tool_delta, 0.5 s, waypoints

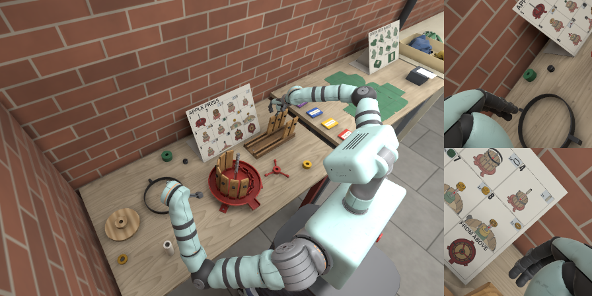R 313 908 1029, 0 100 0, -59 0 81, 25, tips 13 21 104, 18 58 105, 3 58 105. L -151 849 468, 0 100 0, 43 0 -90, 81, tips 13 10 103, 18 -89 104, 3 -90 105. Base. Camera 1092, 2 76 65, 100 -3 0

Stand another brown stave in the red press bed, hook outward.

R500500536500501500496t500503500i500498500m500499500 L500500500500500500500 B500500500
